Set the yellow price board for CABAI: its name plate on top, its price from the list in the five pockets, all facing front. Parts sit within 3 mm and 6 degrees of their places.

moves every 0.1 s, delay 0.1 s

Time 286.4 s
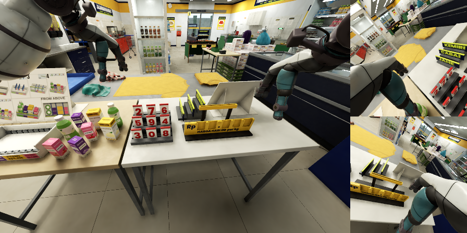C537 R577548336500600500522500598119t521486652i530630654m506630655e656540246 L435535378499600500478500402119t522514652i530370654m506370654e352546299

hold
R500498500 L500498500
R500493500e498498502 L500493499e504501503
R500487500e497495502 L500487499e506499504
R500481499e497489501 L500482500e506492504
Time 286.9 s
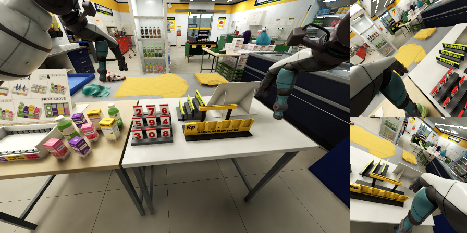C537 R577548337500600500522500598119t521486652i530630654m506630655e655542247 L436534378499600500478500403119t522514652i530370654m506370654e354549301

R500478499e497484501 L500477500e507488504
R500473500e497481502 L500473499e508486506
R500474500501500500500e497481502 L500474500501500500500e507486504
R500478500e498482500 L500478500e505486503
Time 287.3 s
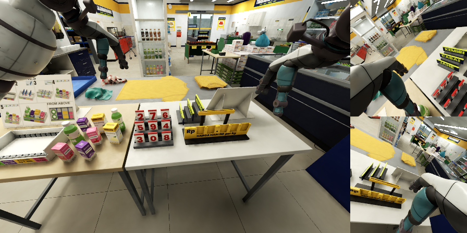C537 R577545338500600501522499598119t521486652i530630654m506630655e654543250 L436532380499600501478501403119t522514652i530370654m506370654e357552305

R500482500e498484500 L500482500e504486502
R500483500e498485500 L500483500e503486501
R500483500e498484499 L500483500e503486501
R500482500e498483499 L500482500e504486501
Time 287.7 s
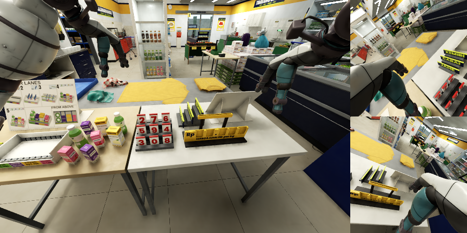C537 R578545340500600501522499598119t521486652i530630654m506630655e654543251 L436531382499600501478501403119t522514652i530370654m506370654e359553307

R500480500e498481499 L500480500e504484500
R500477500e498478498 L500477500e504481500
R500476499e498477498 L499476500e504480500
R500476499e498477498 L500476500e503480500
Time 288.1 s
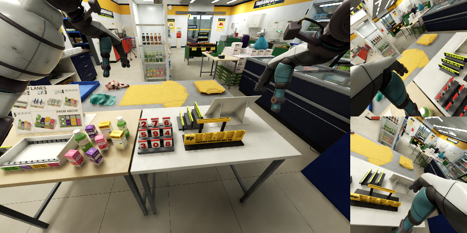C537 R578545343500600501522499598119t521486652i530630654m506630655e654544253 L437532384499600501478501403119t522514652i530370654m506370654e362555310

R500481500e498479497 L500481500e502482499
R500482500e498480497 L500483500e503484498
R500479500e498478497 L500480500e504482499
R500481501e498479497 L500481500e504482498
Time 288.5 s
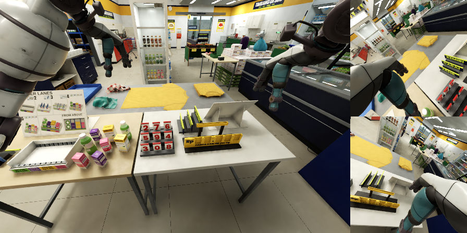C537 R579546346500600501522499598119t521486652i530630654m506630655e654545255 L438533387499600501477501403119t522514652i530370654m506370654e364557313

R500486500e498481495 L500486500e503485497
R500491500e498484493 L500491501e502487495
R500498501499500500500e499492496 L500498502499500500500e503495498
R500502501e499499500 L500502501e503501500
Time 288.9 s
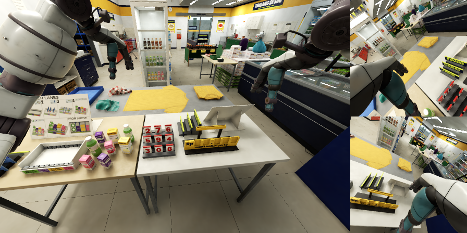C537 R580551350500600501522499598119t521486652i530630654m506630655e654547257 L439538392499600501478501403119t522514652i530370654m506370654e366562315

L501504501
R500497501
hold
R500498499
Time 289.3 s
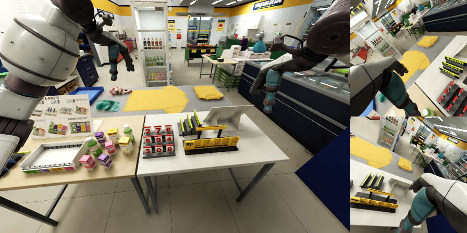C537 R580552350500600500522500598119t521486652i530630654m506630655e654548257 L439539392499600500478500403119t522514652i530370654m506370654e366562315

B504499504
B515498517
B531497533
B545496547
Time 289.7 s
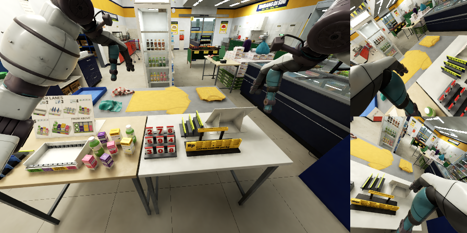C536 R580551350500600501522499598119t521486652i530630654m506630655e654548260 L439537392499600501478501403119t522514652i530370654m506370654e366563318

B553496556
B554496557
B549496551
B537496540
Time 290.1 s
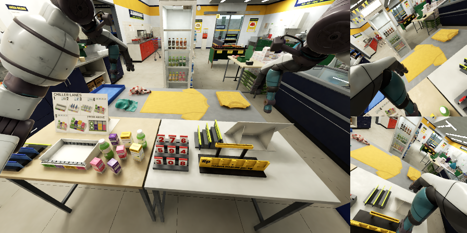C537 R580552350500600499522501598119t521486652i530630654m506630655e654548255 L439539391499600500478500403119t522514652i530370654m506370654e366562314

B522498525
hold
hold
hold
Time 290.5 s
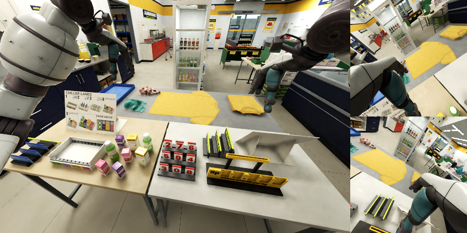C537 R580552350500600499522500598119t521486652i530630654m506630655e654548257 L439539392500600500478500403119t522514652i530370654m506370654e366562315

hold
hold
hold
hold
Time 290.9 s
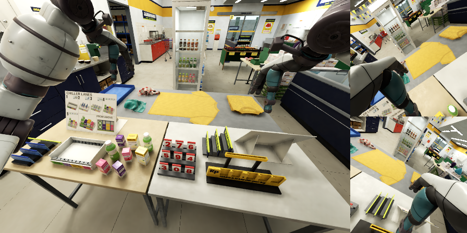C537 R580552350500600500522500598119t521486652i530630654m506630655e654548257 L439539392499600500478500403119t522514652i530370654m506370654e366562315

hold
hold
hold
R501504504500506500500t500502501i500498501m500497500
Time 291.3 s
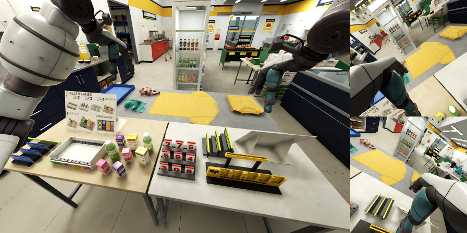C537 R580551350500600500522500598119t521486652i530630654m506630655e654548257 L439538392499600501478500403119t522514652i530370654m506370654e366562316

R502509508500514500500t500506501i500494501m500494500
R502514512499523499500t500509501i500491501m500491500e491493517
R503518515499530498500t500510501i500490500m500489500e489478520
R503520518499535498500t500510500i500490500m500489500e487464522
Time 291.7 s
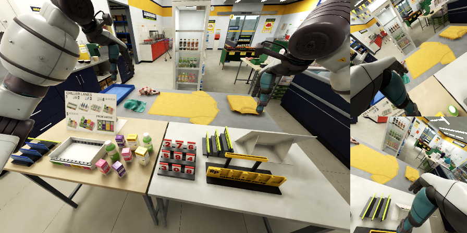C537 R581557355500600499552501586105t522495653i530620655m506621654e651544263 L439538392499600500478500403119t522514652i530370654m506370654e366562315

R504522518499538498500t500511500i500490500m500489500e484459524
R505522519499539498500t500511500i500490500m500489500e480458526
R505522519499538499500t500511500i500489500m500489500e476459527
R506521520499538499500t500511500i500489500m500489500e472461528
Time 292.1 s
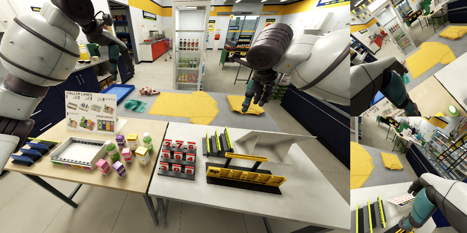C537 R583567363500600497590501544078t522509653i530607655m506607654e642527274 L439538392499600500478500403119t522514652i530370654m506370654e366562315

R506521519499538498500t500510500i500489500m500489500e468463529
R505521519499538499500t500510500i500489500m500489500e466469529
R505522519498538499500t500509500i500489500m500489500e464475529
R506522519498538499500t500509500i500489500m500489500e465485528
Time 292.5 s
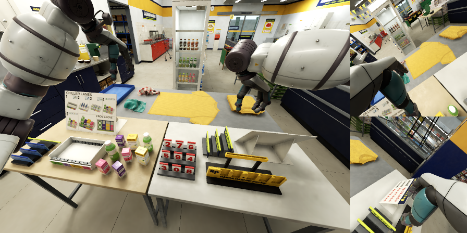C537 R586577370499600495599501487052t522521653i530593655m506593655e628514287 L439538391499600500478500403119t522514652i530370654m506370654e366562316

R506521519499537500500t500509500i500489500m500489500e467492526
R506522518499537500500t500510500m500489500e468500526
R506522518499538500500t500510500i500494500m500495500e468505526
R505524518499538500500t500502500i500498500m500499500e470511524
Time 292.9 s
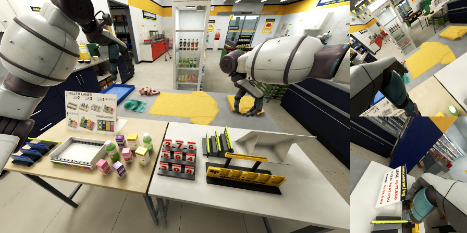C537 R588587379495600494576500435029t522532653i530582655m506581655e614513299 L439539392499600500478500403119t522514652i530370654m506370654e366562316

R505520519499537501500t500507498i500492498m500497499e473514521
R506522518499537501500t500501500i500498500m500498500e475520520
R506524517500537501500t500504500i500499500e479525518
R506519517501535501500t500507498i500496499m500498499e482525515
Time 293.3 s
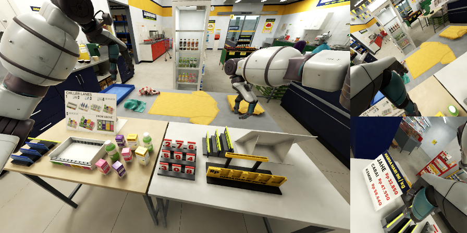C537 R590596386491600497528499404023t522535653i530578654m506579654e603522307 L439538391499600500478500403119t522514652i530370654m506370654e366562315

R506518515500532501500t499500500i500501500m500499500e484526512
R504515511500524501500t500501500i500499500
R503511507500515500500t501507499i500496499m500497500
R501502504501507500500t500499500i500501500m500501500
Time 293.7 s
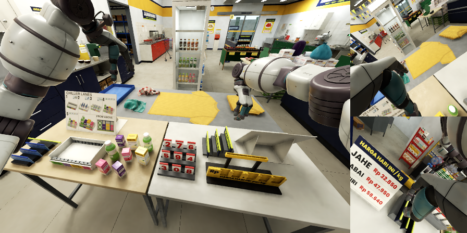C537 R592603392490599500491499400017t522539652i530576654m506578654e597531311 L439538392499600500478500403119t522514652i530370654m506370654e366562315

Rt500498501m500501500
hold
Ri500502501
R499501500500501500500
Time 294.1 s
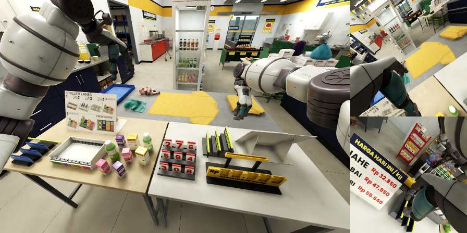C537 R592603392490599501489500401021t521537653i530578654m506579654e598531311 L439538392499600500478500403119t522514652i530370654m506370654e366562316

R495502498500507499500
R490502494500515499500
R484503488501526499500
R479504484501535498500
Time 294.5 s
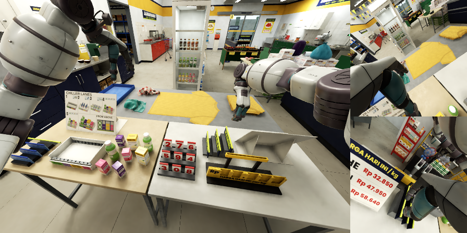C537 R588604390493600504467501406021t521537653i530579655m506579654e605530307 L439538392499600500478500403119t522514652i530370654m506370654e366562315

R475505481500540498500e543488472
R473506481500543498500e543487469
R471505481499544498500e540486468
R471505481499544499500e537485467
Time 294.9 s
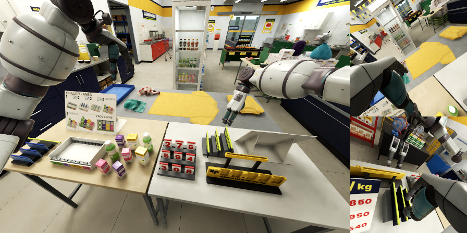C537 R576607382502600506418505443021t521537653i530579655m506579654e622524295 L439538392499600500478500403119t522514652i530370654m506370654e366562315

R472510482499544500500e533485467
R474516483499543500500
R480526487499535500500
R487534491499526501500
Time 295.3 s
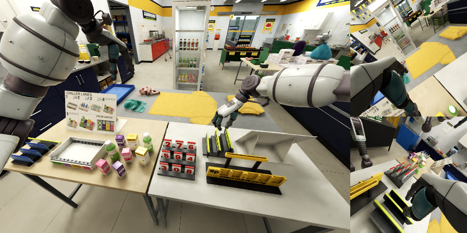C537 R566614375508600501400508500021t521537653i530579655m506579654e632518285 L439538392499600501478500403119t522514652i530370654m506370654e366562316

R493532496499517501500
R498524500500509501500
R500513500
hold
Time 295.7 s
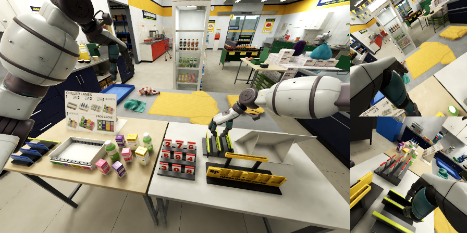C537 R564625374507600498402507516021t521537653i530579655m506579654e633521284 L439538392499600500478500403119t522514652i530370654m506370654e366562315

hold
hold
R502507501
R504513503500499500500
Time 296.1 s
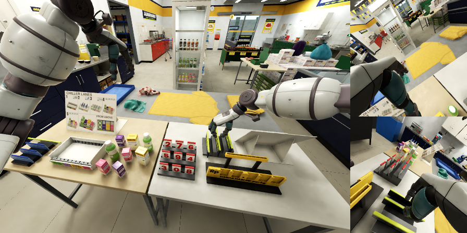C537 R565626374506600499401507516021t521537653i530579655m506579654e633522284 L439538392499600501478500403119t522514652i530370654m506370654e366562316

R504517503
R502517502500499500500
R501516500
R500513500
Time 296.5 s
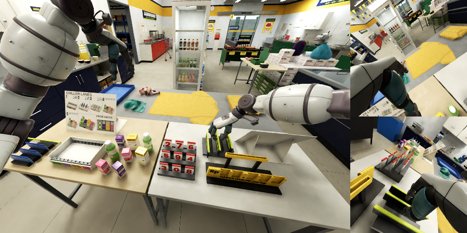C537 R566633375506600499401506514021t521537653i530579655m506579654e633526286 L439538392499600500478500403119t522514652i530370654m506370654e366562315

R500508500
hold
R500499500
hold
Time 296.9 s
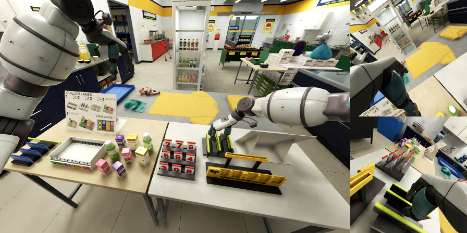C537 R566635375506600499401506514021t521537653i530579655m506579654e632528286 L439538392499600500478500403119t522514652i530370654m506370654e366562315

Rt500503500i500497500m500499500
Rt500506500i500494500m500495500
Ri500494500
Rt500505500i500494500m500495500
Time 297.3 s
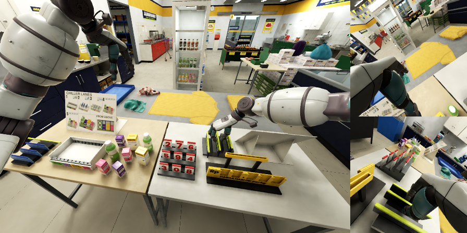C537 R566635375506600499401507514012t522542653i530574655m506575654e633527286 L439538392499600500478500403119t522514652i530370654m506370654e366562315

Rt500505500i500494500m500495500
Rt500505500i500494500m500495500
Rt500500499i500498500m500495500
Rt500500499i500499499m500498500
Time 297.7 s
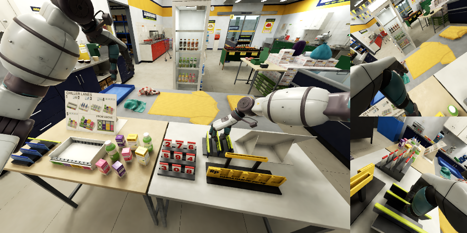C537 R566635375506600499401507514005t521544654i530570656m506570655e633527286 L439538392499600500478500403119t522514652i530370654m506370654e366562315

Rt500508498i500493498m500499499
Rt501516496i500490497m500498499
R500498500t502520494i500487496m500496498
R500490500i499487495
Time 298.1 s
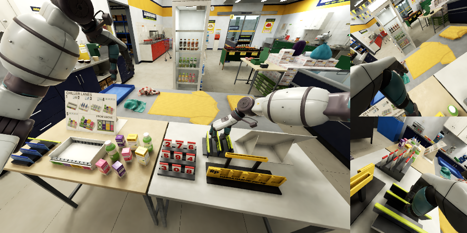C537 R566634375506600499401506514003t522546653i530569656m506570655e633527286 L439538392499600500478500403119t522514652i530370654m506370654e366562315

R500479500500499500500i499486495m500494497
R500466500500493500500
R500455499500487500500
R501446498500481499500e495479500
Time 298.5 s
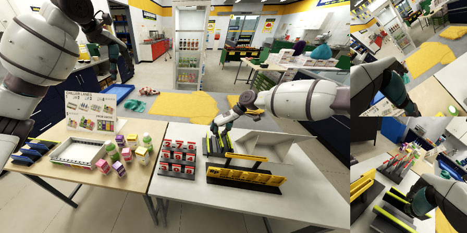C537 R566621374506600500400506505003t521546653i530568656m505570654e633522284 L439538392499600500478500403119t522514652i530370654m506370654e366562315

R504444492500475499500e494479501
R510454479500466500500e499486497
R518469464499459500500e504491493
R525485453499456500500e509494488
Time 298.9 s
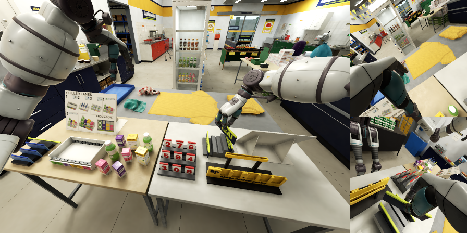C537 R570601365506600504410507458003t521546653i530568656m505570654e634515282 L439538392499600500478500403119t522514652i530370654m506370654e366562315

R528495449499456499500
R527499448499457499500
R525502449498458499500
R521503458498464499500
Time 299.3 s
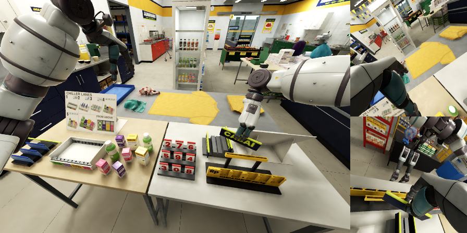C537 R581601344503600508453508412003t521546653i530568656m505570654e640514273 L439539392499600500478500403119t522514652i530370654m506370654e366562315

R517507468499471499500e508498489
R510511481499480499500
R504513492499489499500
R501509498499495499500
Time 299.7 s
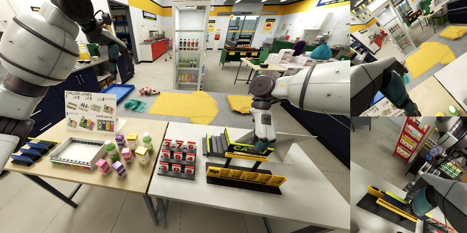C537 R586604334501600508483508402003t521546653i530568656m505570654e643514270 L439538391499600501478500403119t522514652i530370654m506370654e366562316

R501505499
R500502499499499500500
hold
R500500500
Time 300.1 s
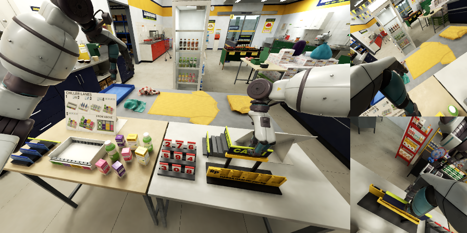C537 R586606334501600507485507401003t521546653i530568656m505570654e642515271 L439538391499600500478500403119t522514652i530370654m506370654e366562315

hold
hold
hold
R503500504496502499500
R506500508493503499500
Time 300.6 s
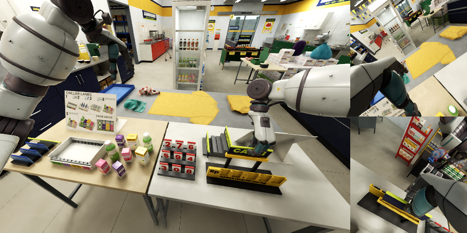C537 R587605335502600504484505401003t521546653i530568656m505570654e641515272 L439538392499600500478500403119t522514652i530370654m506370654e366562316

R504503507494502499500
R501505503
R500507500
R500507499
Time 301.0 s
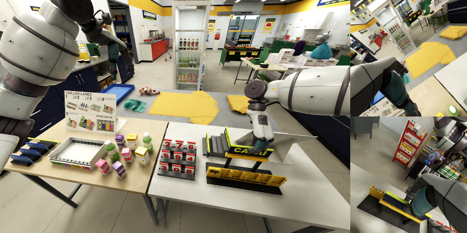C537 R588607336502600499482499402003t521546653i530568656m505570654e640517275 L439538391499600500478500403119t522514652i530370654m506370654e366562315

R500507499
R500506500
R500504500
hold
